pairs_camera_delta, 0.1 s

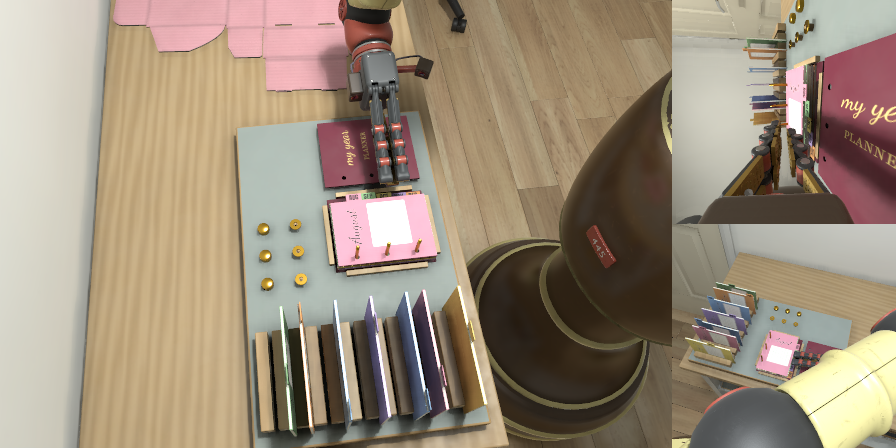R 85 -79 825, 14 97 -21, -7 22 97, 8. Base. Camera 1555, 1 -42 -91

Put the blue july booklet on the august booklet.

position x=+2 y=+10 z=-20 rotation rx=+4.1 ry=-6.6 rz=-2.9 grip=+1
